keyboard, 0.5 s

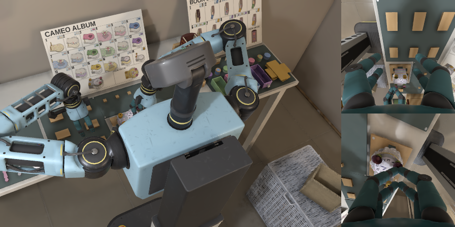R 17 1114 799, -14 98 -15, 73 0 -68, 0, tips 18 -6 131, 19 7 131, -19 6 131, -19 -6 131. L -187 1065 715, 16 98 8, -45 0 89, 70, tips 19 43 131, 19 -43 131, -19 -43 131, -19 43 131. Base. Camera 1204, 10 80 59, 99 -12 0

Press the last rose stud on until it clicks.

R> f9 thumb 0 1 0 middle 0 0 1 ring 0 1 1 L> x1
